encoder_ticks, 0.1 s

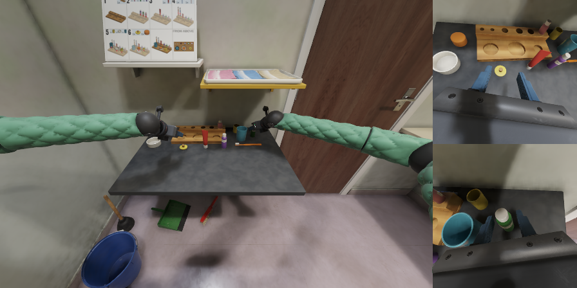R joints 84 50 -91 97 -125 42 42, 971 -242 63, 72 26 -64, 34 -94 0, 48. L joints 101 59 -104 126 46 -55 -113, 776 207 138, 74 -21 -64, -28 -96 -1, 55. Torso joints 537. Base. Head 0 34. Camera 151 0 513, 82 0 -57, 0 -100 0
3005,2618,1018,3147,620,2529,2524,48,3193,2721,869,3479,2566,1420,763,55,537,0,0,2048,2048,2440

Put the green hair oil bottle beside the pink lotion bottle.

3002,2614,1018,3140,618,2526,2523,48,3193,2721,869,3479,2567,1420,763,55,537,0,0,2048,2049,2440
